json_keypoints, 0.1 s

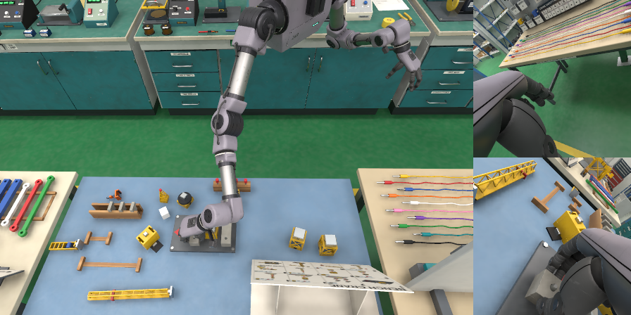R 244 -756 763, -5 5 -100, -70 -71 0, 30, tips 15 23 124, 22 68 125, 5 69 125, -12 43 56, -28 40 51. L 396 329 968, 0 0 -100, -100 0 0, 96, tips 15 12 123, 26 -105 124, 5 -106 125, -16 -106 122, -40 -102 103. Base. Camera 696 -901 1802, -47 40 -79, 68 73 -4
{"right": {"points": [249.4, -762.1, 883.0, 261.2, -738.0, 763.4, 225.8, -773.6, 763.3], "thumb": [14.6, 23.4, 124.1], "index": [22.4, 68.5, 125.3], "middle": [5.0, 68.6, 125.4], "ring": [-11.8, 43.3, 55.6], "little": [-27.7, 40.1, 51.0]}, "left": {"points": [395.5, 329.7, 1088.4, 337.6, 329.5, 968.3, 453.6, 329.0, 968.4], "thumb": [15.1, 12.0, 123.1], "index": [25.9, -105.5, 124.4], "middle": [5.0, -106.2, 125.3], "ring": [-16.1, -106.3, 121.7], "little": [-39.7, -102.1, 103.2]}, "base": [0.0, 0.0, 0.000]}

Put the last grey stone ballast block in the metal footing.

{"right": {"points": [249.6, -762.4, 883.6, 260.8, -738.5, 764.0, 226.3, -773.3, 763.9], "thumb": [14.6, 22.5, 124.1], "index": [22.4, 69.0, 125.9], "ring": [-11.6, 43.4, 55.6], "little": [-27.5, 40.1, 51.0]}, "left": {"points": [395.6, 329.9, 1088.5, 337.7, 329.7, 968.5, 453.7, 329.2, 968.6], "thumb": [15.0, 12.0, 123.1]}, "base": [-0.1, 0.0, 0.000]}
